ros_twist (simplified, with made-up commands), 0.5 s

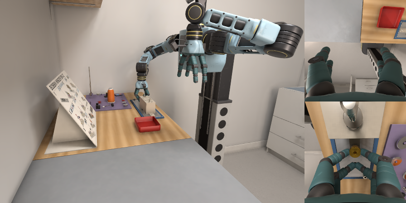R 327 -220 39, 0 -1 -100, 100 -2 0, 19, tips 18 -18 130, 19 17 131, -19 6 127, -19 -6 127. L 286 360 292, 0 0 -100, 0 -100 0, 112, tips 19 66 131, 19 -66 131, -19 -66 131, -19 66 131. Base. Camera 658 1001 406, -30 -91 -29, -95 31 2

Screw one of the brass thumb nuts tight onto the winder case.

right_twist: {linear: {x: -0.002, y: 0.000, z: -0.008}, angular: {x: 0.00, y: 0.00, z: 0.00}}
right_gripper: {position: 0.003}
right_thumb: {thumb_x: 0.000, thumb_y: -0.003, thumb_z: 0.001}
right_index: {index_x: -0.002, index_y: 0.006, index_z: 0.002}
right_middle: {middle_x: 0.000, middle_y: 0.005, middle_z: 0.002}
right_ring: {ring_x: 0.000, ring_y: -0.004, ring_z: 0.002}
left_twist: {linear: {x: 0.000, y: 0.000, z: 0.000}, angular: {x: 0.00, y: 0.00, z: 0.00}}
left_gripper: {position: 0.112}
left_thumb: {thumb_x: 0.000, thumb_y: 0.000, thumb_z: 0.000}
left_index: {index_x: 0.000, index_y: 0.000, index_z: 0.000}
left_middle: {middle_x: 0.000, middle_y: 0.000, middle_z: 0.000}
left_ring: {ring_x: 0.000, ring_y: 0.000, ring_z: 0.000}
cmd_vel: {linear: {x: 0.000, y: 0.000}, angular: {z: 0.000}}
